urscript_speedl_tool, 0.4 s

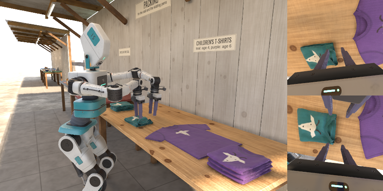R -39 411 1431, 3 100 9, 53 6 -84, 50. L 69 410 1503, -9 100 1, 53 6 -84, 50. Base. Camera 506, 0 18 98, 100 0 0

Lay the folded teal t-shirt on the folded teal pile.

speedl(in_tool([0.000, -0.038, 0.047, 0.14, 0.01, -0.07]), a=5) # right
rq_move(154) # right
speedl(in_tool([0.006, -0.043, 0.048, 0.15, 0.01, -0.08]), a=5) # left
rq_move(155) # left
set_base([0.000, 0.000, 0.000])
